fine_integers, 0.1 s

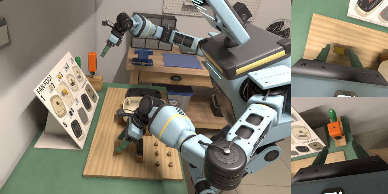R 674 -345 1035, 52 -4 -85, -8 -100 0, 76. L 567 206 861, 51 -4 -86, -7 -100 0, 58. Base. Camera 572 849 1450, -11 -86 -50, -99 8 9
67389,-34517,103453,30002,-1282,8492,7623,56705,20620,86110,30067,-993,8253,5835,0,0,0

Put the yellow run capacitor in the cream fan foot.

67383,-34528,103482,30003,-1283,8497,7623,56705,20519,84810,30067,-993,8253,5835,-8,29,0
